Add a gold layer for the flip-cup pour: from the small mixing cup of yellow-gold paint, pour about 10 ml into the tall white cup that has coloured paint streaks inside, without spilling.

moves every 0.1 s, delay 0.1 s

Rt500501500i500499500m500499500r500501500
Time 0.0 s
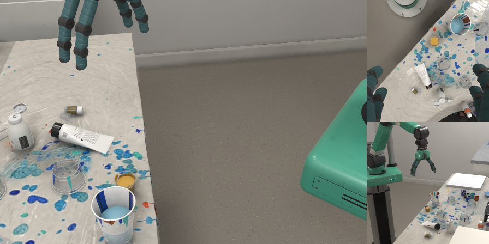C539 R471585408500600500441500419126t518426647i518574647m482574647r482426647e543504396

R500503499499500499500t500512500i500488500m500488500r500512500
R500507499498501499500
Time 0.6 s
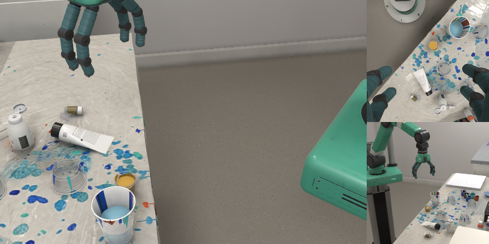C539 R471591406504600495438498421099t518441646i518557646m482557646r482443646e540507397

R495536500491505492500t500506500i500489500m500489500r500511500
R494540501490506491500t500507500i500495500m500495500r500505500
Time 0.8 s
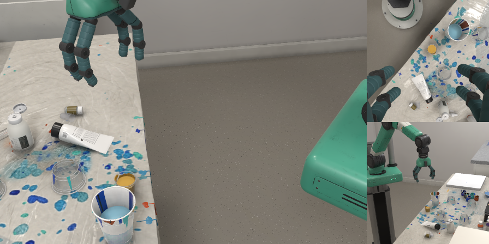C539 R470598406509599489436497423089t518445647i518550647m482550647r482450647e536510399

R494542501491506491500t500508500i500496500m500496500r500504500
R496542501491505491500t500503500
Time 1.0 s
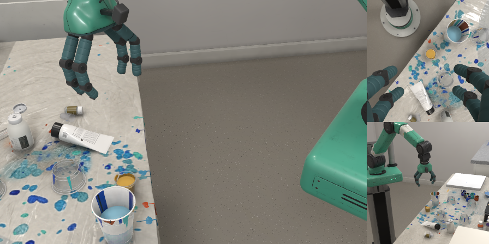C539 R469606406514597482432496426081t518449646i518546647m482546647r482454647e530515402

R497542499490505491500t500506501i500484499m500484499r500516499
R498542497490506490500t500503500i500499500m500499500r500501500
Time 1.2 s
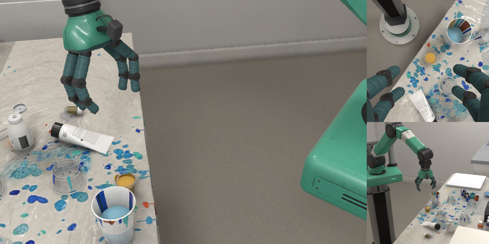C539 R469614406520595475430496429076t518452647i518544647m482544647r482456647e524522405

R500540496491506490500t500505500i500494500m500494500r500506500
R502536494492505491500t500501499i500507500m500507500r500493500
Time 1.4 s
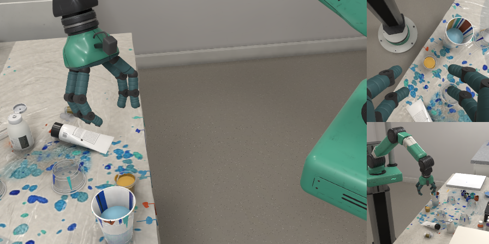C539 R468623405525591468426497432067t518455647i518539646m482539646r482461646e519529408

R504532492493504493500
R505527491494503493500i500505500m500505500r500495500
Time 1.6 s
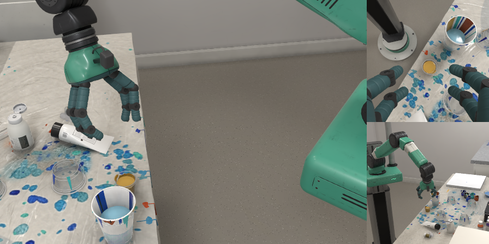C539 R469630404530588462424497435068t518456646i518540646m482540646r482460646e515536410

R505522492495503494500
R505518492496502495500
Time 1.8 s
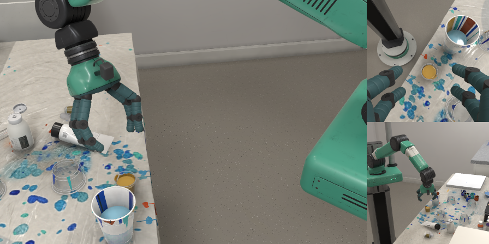C539 R470635402533585458423498437071t518456646i518543646m482543646r482457646e512541411

R505513494497502496500
R504509494498501497500
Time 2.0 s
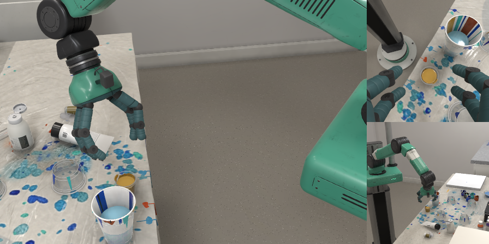C539 R471638400535582455422499438072t518456646i518544647m482544647r482456647e510544411

R502505497
hold
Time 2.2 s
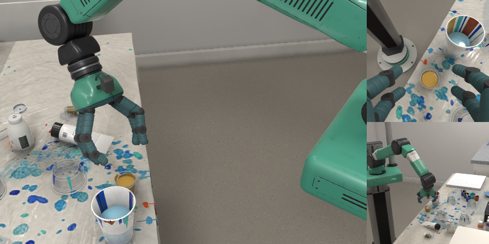C539 R472640399536581454421500438072t518456646i518544647m482544647r482456647e510546411

hold
R500501500t500502500i500499500m500499500r500501500
R501504498t500505500i500495500m500495500r500505500
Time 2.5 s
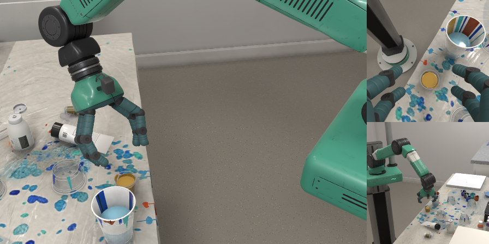C539 R472640399536581454421500438072t518456646i518544647m482544647r482456647e509546411

R502508496
R504513493t500505500i500495500m500495500r500505500
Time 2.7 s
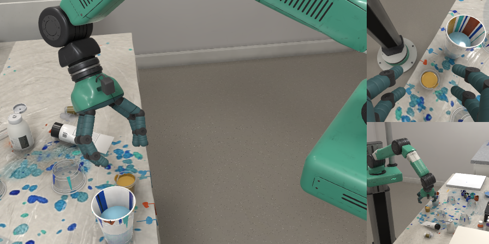C539 R472640399536581454421500438069t518458646i518543647m482543647r482457647e509546411

R505519491t500505500i500495500m500495500r500505500
R505522491i500494499m500494499r500506499
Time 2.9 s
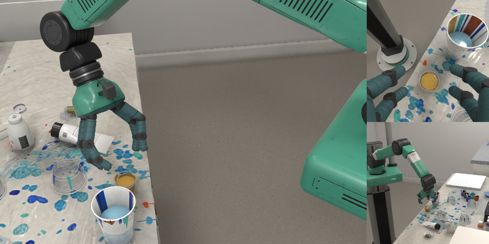C539 R473644397536581454421500438061t518462646i518539647m482539647r482461647e509548410

R504522492t500514498i500479496m500479496r500521496
R503519495t500506500i500492499m500492499r500508499
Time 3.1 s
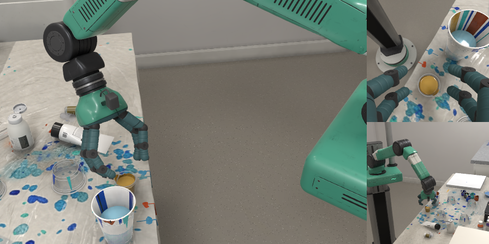C539 R474648395536581454421500438054t518465646i518535646m482535646r482465646e508549410

R503517496t500498501i500503501m500503501r500497501
R502513497i500510502m500510502r500490502
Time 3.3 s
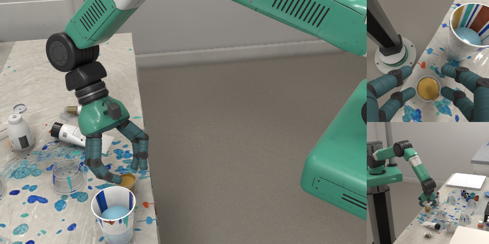C539 R475652394536581454421500438038t518471646i518526645m482526645r482475645e507551410

R501508498m500508501r500492501
R501504499
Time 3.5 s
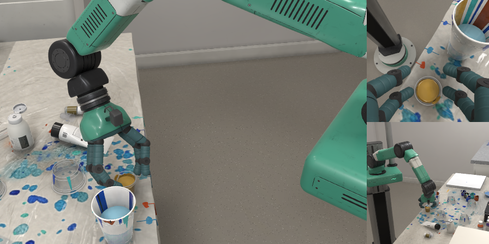C539 R475654394536581454421500438051t518466647i518533646m482533646r482467646e506552409

Rm500501500r500499500
hold
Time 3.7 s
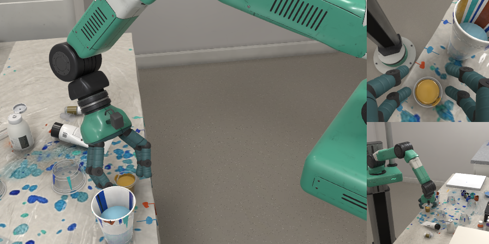C539 R475655394536581454421500438053t518465647i518534646m482535646r482465646e506552409

hold
Rt500505500i500495500m500490500r500510500
hold
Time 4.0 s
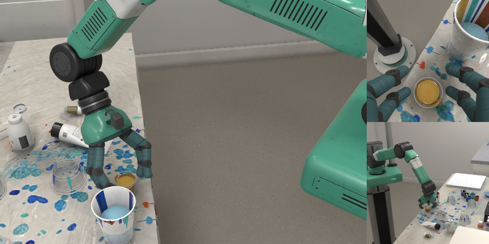C539 R475655394536581454421500438053t518465647i518534646m482535646r482465646e506552409

Rt500505500m500495500r500505500
Rt500506500i500495500m500497500r500503500
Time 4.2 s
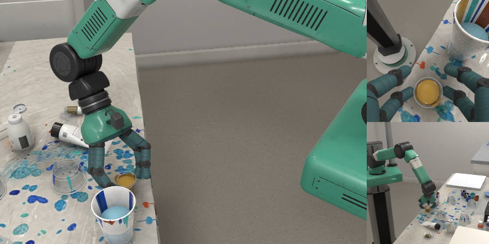C539 R475655394536581454421500438046t518469647i518531646m482527646r482473646e506552409

Ri500495500
Rt500501500i500499500m500499500r500501500
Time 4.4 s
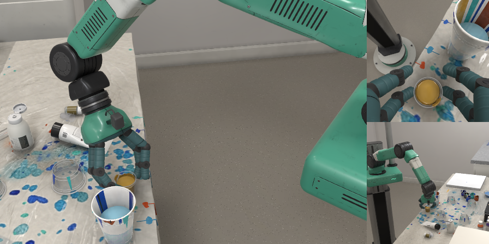C539 R475655394536581454421500438040t518472647i518529646m482527646r482473646e506552409

Rt500501499i500498499m500496499r500504499
hold
Rt500503499i500496499m500494499r500506499
Ri500497500
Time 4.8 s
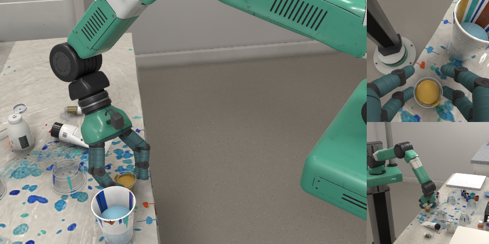C539 R475655394536581454421500438035t518475646i518526646m482526646r482474646e506552409

R500498500t500502500
R500495500
R500489500t500499501i500501501m500499500r500501500
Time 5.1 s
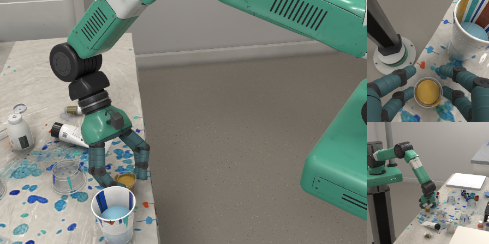C539 R475655394536581454421500438032t518476646i518524646m482526646r482474646e506552409

R500484500i500502501
R500481500
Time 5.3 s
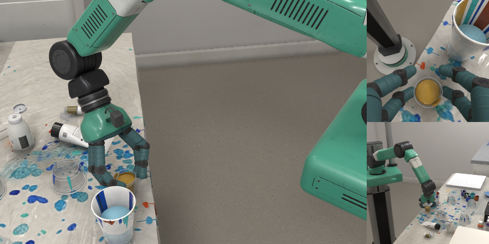C539 R475653394536581454421500438032t518476646i518524646m482526646r482474646e507551409

R500480500
R500483500m500498500r500502500
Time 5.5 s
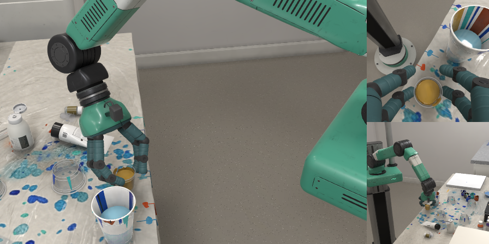C539 R475649394536581454421500438034t518475647i518525647m482526647r482474647e508548409

R500487500
R500493500m500497500r500503500
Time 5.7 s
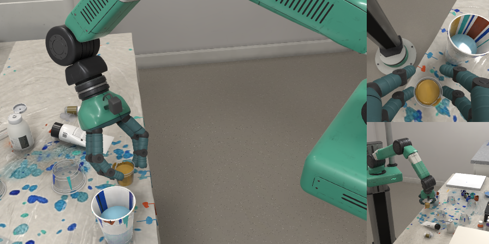C539 R475646394536581454421500438034t518475647i518525647m482527647r482473647e509546409

hold
R500499500
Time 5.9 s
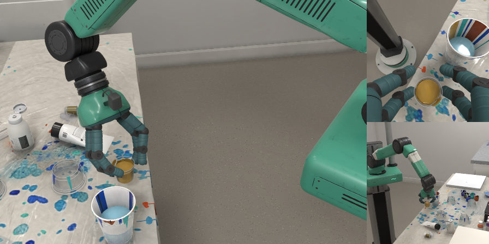C539 R475644394536581454421500438034t518475647i518525647m482527647r482474647e509545409

hold
Rm500497499r500503499
Rm500496499r500504499
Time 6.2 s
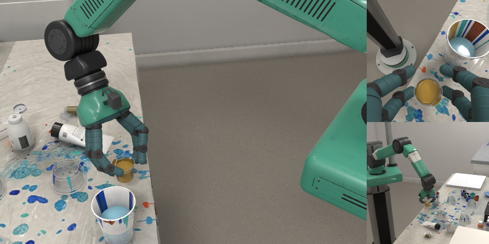C539 R475644394536581454421500438034t518475647i518525647m482526647r482474647e509545409

R500499500
R500495501
R500489501m500496499
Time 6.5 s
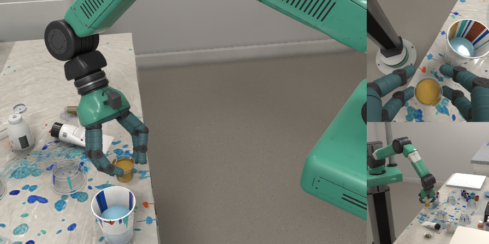C539 R475644394536581454421500438034t518475647i518525647m482526647r482474647e509545409

R500482502r500504499
R500476501
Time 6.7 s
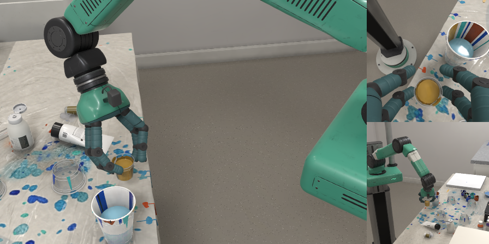C539 R475642394536581454421500438034t518475647i518525647m482526647r482474647e510544409

R500469499501500501500m500495499
R500465495503500502500r500505499
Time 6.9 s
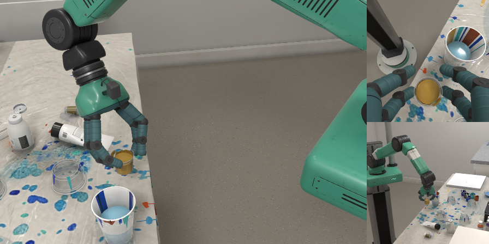C539 R475636394536581454421500438034t518475647i518525647m482526647r482474647e512539408

R499467486507500505500
R498474476510500508500m500495498
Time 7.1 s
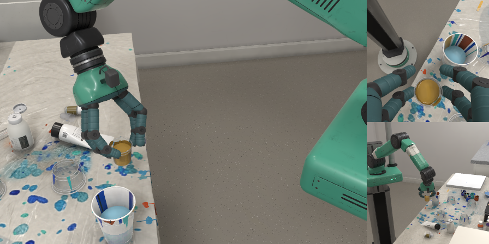C539 R475629393534583456421500439034t518475647i518525647m482526647r482474647e516533405

R497485470511500509500r500505498
R496494469511500509500
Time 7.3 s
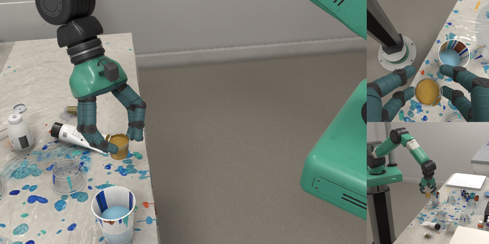C539 R475625390530587461421500438034t518475647i518525647m482526647r482474647e518529402

R495502471509500507500
R495505472507500506500m500495499r500505499
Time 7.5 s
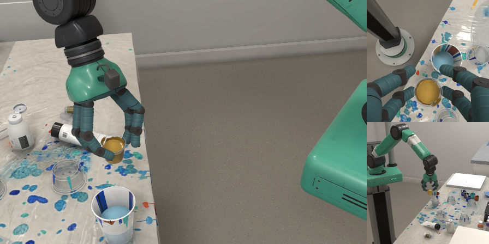C539 R474624384525591468421500438034t518475647i518525647m482526646r482474646e520524396

R496506476505500504500
R496505480503500503500
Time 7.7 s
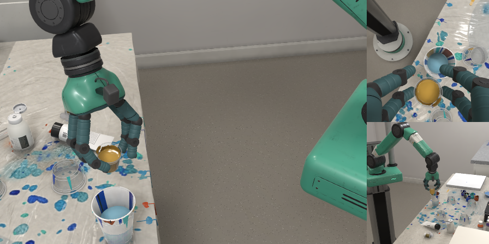C539 R473625378521594473421500438034t518475647i518525647m482526646r482474646e521523392

R497504485r500506499
R498503489m500494499
